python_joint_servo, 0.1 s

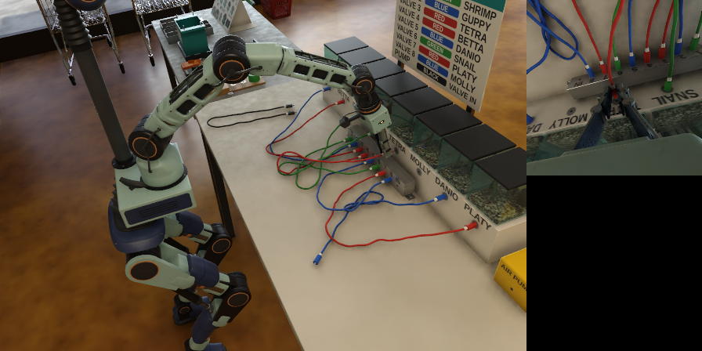R joints 29 45 18 71 -9 46 -14, 701 -190 102, 34 0 -94, -2 100 0, 13. Torso joints 272. Base. Camera 71 -1128 929, 19 75 -63, 94 -32 -10
arm.servo_j([0.503, 0.787, 0.315, 1.243, -0.153, 0.806, -0.246])
arm.gripper.move(0.013)
torso.move(0.272)
base.move(0.000, 0.000, 0.000)

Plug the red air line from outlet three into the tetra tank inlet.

arm.servo_j([0.498, 0.798, 0.310, 1.221, -0.154, 0.815, -0.240])
arm.gripper.move(0.000)
